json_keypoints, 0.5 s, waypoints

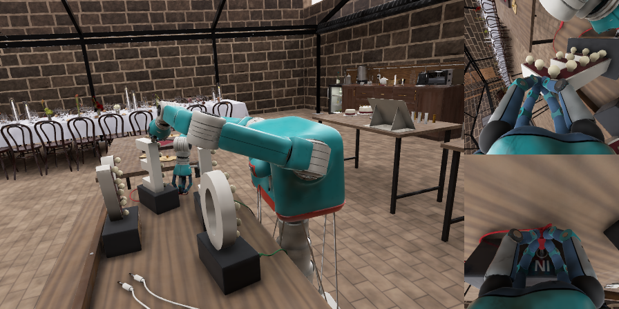R 435 -241 48, 14 7 -99, 26 96 11, 12, tips 0 -11 122, 12 0 122, 0 14 123, -14 0 123. L 516 -189 314, 35 -75 -56, -80 7 -59, 0, tips 0 6 124, 6 0 123, 0 -6 124, -3 0 122. Base. Camera 419 1020 546, -17 -95 -27, -98 20 -8
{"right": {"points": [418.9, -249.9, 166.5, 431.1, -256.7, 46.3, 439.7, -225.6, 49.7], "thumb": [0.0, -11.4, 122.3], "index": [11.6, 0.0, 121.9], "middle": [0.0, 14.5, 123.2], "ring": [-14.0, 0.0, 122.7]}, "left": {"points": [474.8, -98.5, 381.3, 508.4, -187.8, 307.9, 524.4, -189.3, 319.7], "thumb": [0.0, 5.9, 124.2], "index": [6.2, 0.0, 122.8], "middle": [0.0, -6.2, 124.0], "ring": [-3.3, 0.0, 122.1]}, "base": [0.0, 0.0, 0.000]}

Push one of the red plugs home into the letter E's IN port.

{"right": {"points": [426.6, -246.0, 164.6, 439.7, -246.0, 44.9, 445.2, -226.9, 47.1], "thumb": [-2.0, -1.4, 117.1], "index": [-0.2, 7.0, 116.3], "middle": [-7.0, -11.7, 105.1], "ring": [12.1, 7.0, 104.7]}, "left": {"points": [477.7, -98.2, 367.4, 509.5, -186.6, 292.1, 525.8, -188.3, 303.6], "thumb": [0.0, -13.2, 110.8], "index": [-18.2, 0.0, 104.8], "middle": [0.0, 20.6, 104.4], "ring": [18.0, 0.0, 105.5]}, "base": [-0.1, 0.0, 0.000]}
